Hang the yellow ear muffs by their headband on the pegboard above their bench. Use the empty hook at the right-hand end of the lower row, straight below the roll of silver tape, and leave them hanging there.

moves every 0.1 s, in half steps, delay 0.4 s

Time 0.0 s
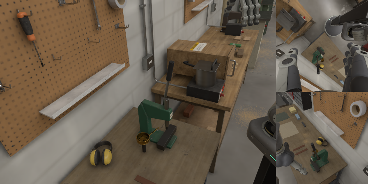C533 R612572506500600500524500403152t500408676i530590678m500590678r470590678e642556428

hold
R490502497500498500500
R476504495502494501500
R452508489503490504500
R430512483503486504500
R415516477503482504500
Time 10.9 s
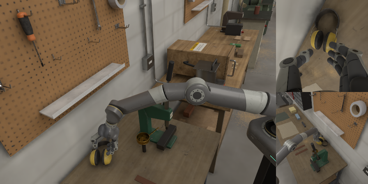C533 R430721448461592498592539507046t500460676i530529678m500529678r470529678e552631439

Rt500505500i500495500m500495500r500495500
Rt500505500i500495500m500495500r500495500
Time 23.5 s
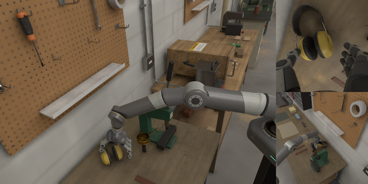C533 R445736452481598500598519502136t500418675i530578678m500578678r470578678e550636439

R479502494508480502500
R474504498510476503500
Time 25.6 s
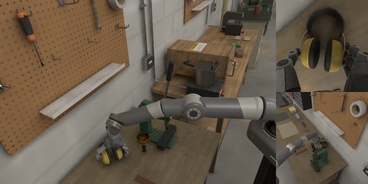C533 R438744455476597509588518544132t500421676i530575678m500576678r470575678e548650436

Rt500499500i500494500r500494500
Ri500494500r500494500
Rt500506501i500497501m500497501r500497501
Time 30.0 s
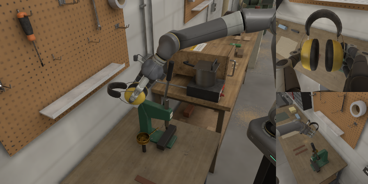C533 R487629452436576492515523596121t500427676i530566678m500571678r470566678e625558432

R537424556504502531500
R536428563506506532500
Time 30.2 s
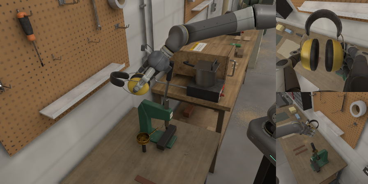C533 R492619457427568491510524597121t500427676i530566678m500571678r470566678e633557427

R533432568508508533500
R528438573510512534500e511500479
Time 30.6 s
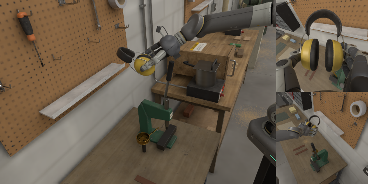C533 R500602469412548494505522597121t500427676i530566678m500571678r470566678e641556418

R516466584512518530500
R514476588512518529500
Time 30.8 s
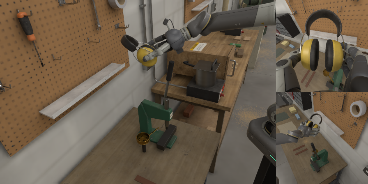C533 R503594478407536499507519598121t500427676i530566678m500571678r470566678e643556415

R508486587512518529500
R502498589512520529500
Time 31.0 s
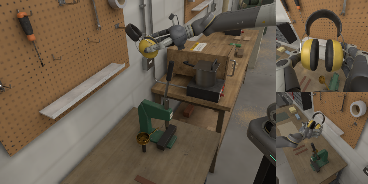C533 R505589487403524506510516598121t500427676i530566678m500571678r470566678e643556416

R499510591514522530500
R494520591515522528500
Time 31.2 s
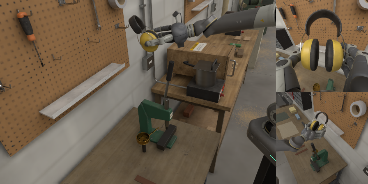C533 R507586497402513514515512598121t500427676i530566678m500571678r470566678e642556418

R486536589513522527500
R478548588516520526500
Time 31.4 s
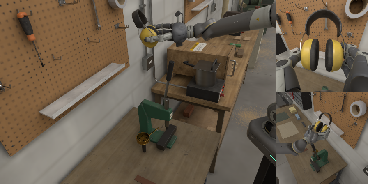C533 R507586507402502521521510597121t500427676i530566678m500571678r470566678e640556423

R471562580517518524500e439540613
R467568571515516523500
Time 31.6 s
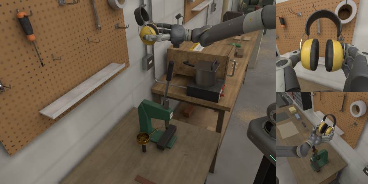C533 R507587518405490529528507596121t500427676i530566678m500571678r470566678e635557431

R464568558512512520500
R459562542512506515500
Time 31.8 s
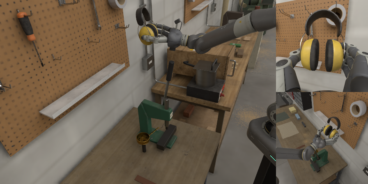C533 R505591525408482534533505594121t500428676i530566678m500571678r470566678e633558436

R463542529508504511500
R472522520505502507500
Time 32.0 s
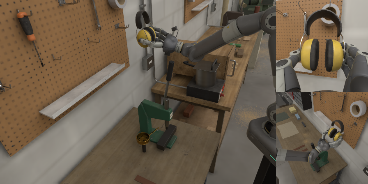C533 R502598534412472538539502592121t500428676i530566678m500571678r470566678e626562449

R487506507
hold
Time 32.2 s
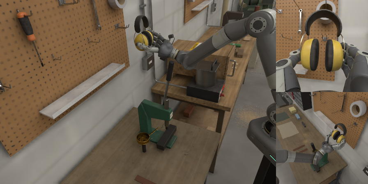C533 R496607541416462540543500590121t500427676i530566678m500571678r470566678e615572465

R501496498
hold
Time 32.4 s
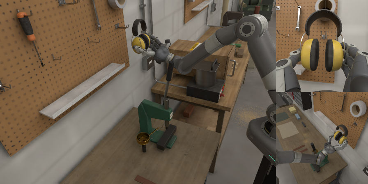C533 R493610544418459539544499590121t500427676i530566678m500571678r470566678e611576469

hold
hold
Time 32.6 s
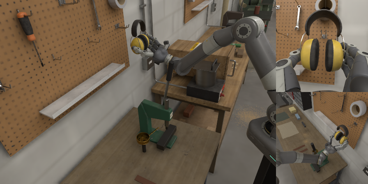C533 R493610544418459539543499590121t500427676i530566678m500571678r470566678e610577469

hold
R501496498
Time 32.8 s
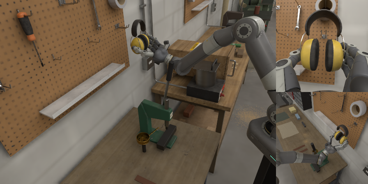C533 R493610544418459539543499590121t500427676i530566678m500571678r470566678e610577469

hold
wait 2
R488498505
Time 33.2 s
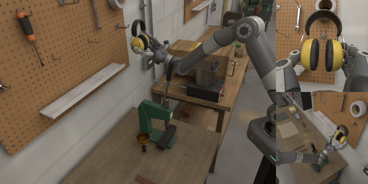C533 R493610544418459539543499590121t500427676i530566678m500571678r470566678e610577469

R475498514
R461502525500498500500
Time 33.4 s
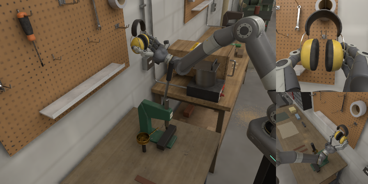C533 R493610544418459539543499590121t500427676i530566678m500571678r470566678e610576469

R451502531
R444500535
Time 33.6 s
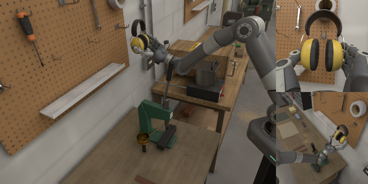C533 R492610544418459539543499590121t500427676i530566678m500571678r470566678e610577470

R444498532
R453500528
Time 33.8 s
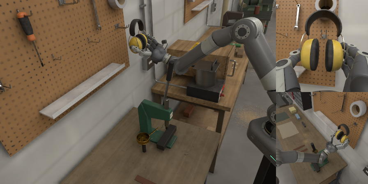C533 R489610546418459539543499590121t500427676i530566678m500571678r470566678e609578470

R465502520
R475508514e487526518
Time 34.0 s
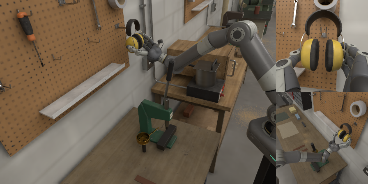C533 R481610551417458538542499591121t500427676i530566678m500571678r470566678e604584475

R482518509
R492526507
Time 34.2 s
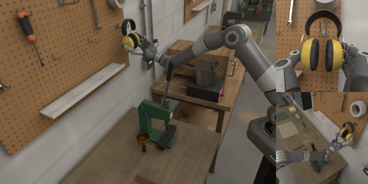C533 R475610554417458538542499591121t500427676i530566678m500571678r470566678e600588477

R496528500
R499528497
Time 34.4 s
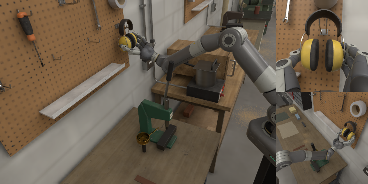C533 R472611556418458538542499591121t500427676i530566678m500571678r470566678e599591479

R501524498
R502514501
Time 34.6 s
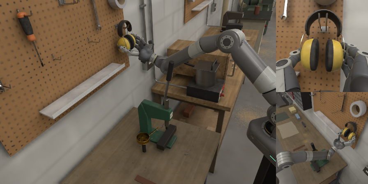C533 R471614557418459539543499590121t500427676i530566678m500571678r470566678e598593480

hold
hold
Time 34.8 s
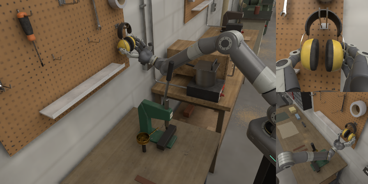C533 R471617557418459539543499590121t500427676i530566678m500571678r470566678e597594481

hold
R500500500
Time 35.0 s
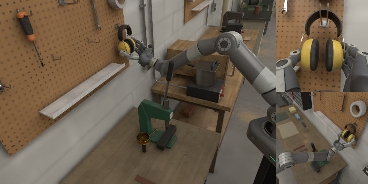C533 R471619557418459539543499590121t500427676i530566678m500571678r470566678e596595481

R500504500t500518502i500489501m500489502r500488501
Rt500506501i500496501m500496501r500496501
Rt500499500i500501500m500501500r500501500
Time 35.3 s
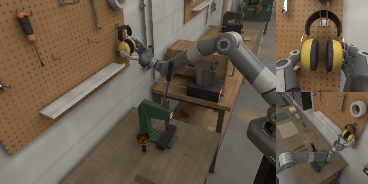C533 R471619557418459539543499590121t500427676i530566678m500571678r470566678e596595481

Rt500498500i500502500m500502500r500502500
Rt500497500i500503500m500503500r500503500
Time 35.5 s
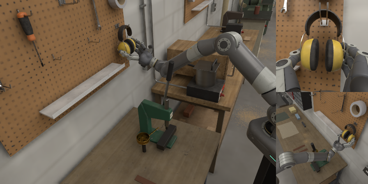C533 R471620557418458539543499590121t500427676i530566678m500572678r470566678e596596481

Rt500496500i500504500m500504500r500504500
Rt500487500i500513500m500510500r500513500
Rt500493500
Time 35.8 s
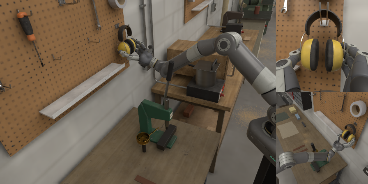C533 R471620557418459539543499590126t500424676i530568678m500574678r470569678e596596481

Rt500494500i500511500m500505500r500510500
Rt500499500
Ri500502500
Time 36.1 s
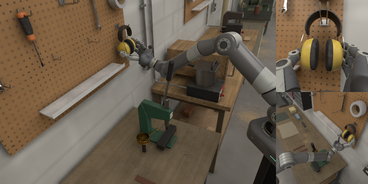C533 R471620557418459539543499590130t500422676i530570678m500576678r470571678e596596481

hold
R503500499t500497500i500502500m500502500r500503500
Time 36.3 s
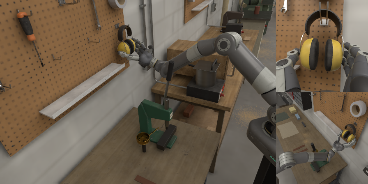C533 R471620557418459539543499590144t500416676i530581678m500583678r470581678e596596481

R513500493t500492500i500508500m500505500r500506500
R526498484t500493500m500506500r500506500
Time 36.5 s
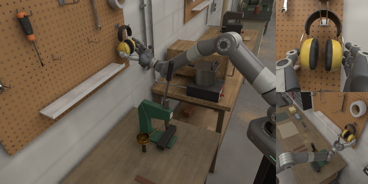C533 R471620557418459539543499590145t500415676i530583678m500583678r470583678e596596481

R544496475m500505500r500505500
R558492469r500502500
